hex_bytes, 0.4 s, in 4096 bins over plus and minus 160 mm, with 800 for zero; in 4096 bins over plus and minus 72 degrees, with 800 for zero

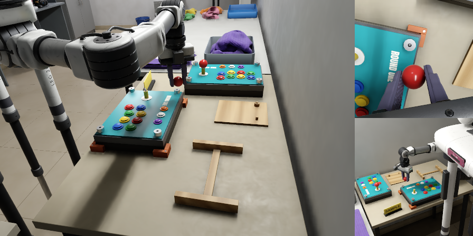R -23 365 827, 1 100 -1, 97 0 23, 33. Base. Camera 480, -4 52 85, 100 7 0

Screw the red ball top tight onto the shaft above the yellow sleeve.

91A4C875A7FB80264AFFF800800800
